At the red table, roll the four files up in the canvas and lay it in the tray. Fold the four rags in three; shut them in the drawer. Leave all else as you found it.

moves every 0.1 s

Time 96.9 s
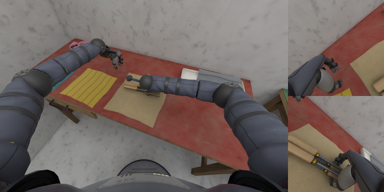C555 R508647363500600500534500594041t515520624i524574625m507575625r490542557l478541552e573584309 L456629402500600500463500407028t515475624i523432625m506432625r490460566l479461560e412570309 E500554

Rt501506499
hold
hold
hold
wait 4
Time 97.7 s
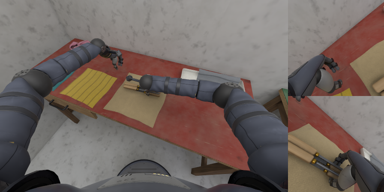C555 R508647363500600500534500594041t515519624i524574625m507575625r490542557l478541552e573584309 L456629402500600500463500407028t515475624i523432625m506432625r490460566l479461560e412570309 E500554

Rm500497499
hold
hold
hold
Rt500507499
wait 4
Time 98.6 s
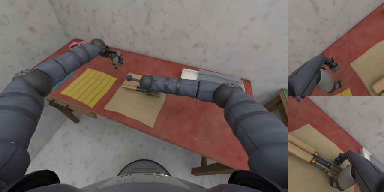C555 R508647363500600500534500594041t515519624i524574625m507575625r490542557l478541552e573584309 L456629402500600500463500407028t515475624i523432625m506432625r490460566l479461560e412570309 E500554

hold
hold
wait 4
Rt501507499
hold
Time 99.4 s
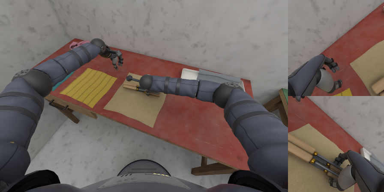C555 R508647363500600500534500594041t515519624i524574625m507575625r490542557l478541552e573584309 L456629402500600500463500407028t515475624i523432625m506432625r490460566l479461560e412570309 E500554

hold
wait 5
Ri500496500
hold
hold
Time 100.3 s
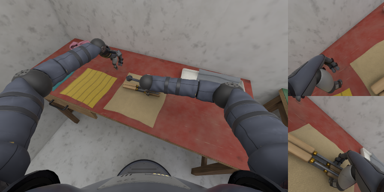C555 R508647363500600500534500594041t515519624i524574625m507575625r490542557l478541552e573584309 L456629402500600500463500407028t515475624i523432625m506432625r490460566l479461560e412570309 E500554

hold
hold
hold
hold
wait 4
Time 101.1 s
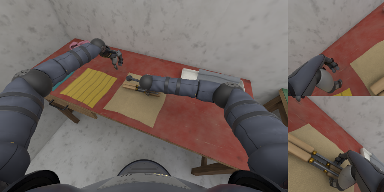C555 R508647363500600500534500594041t515519624i524574626m507575625r490542557l478541552e573584309 L456629402500600500463500407028t515475624i523432625m506432625r490460566l479461560e412570309 E500554

hold
hold
hold
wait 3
R500501499
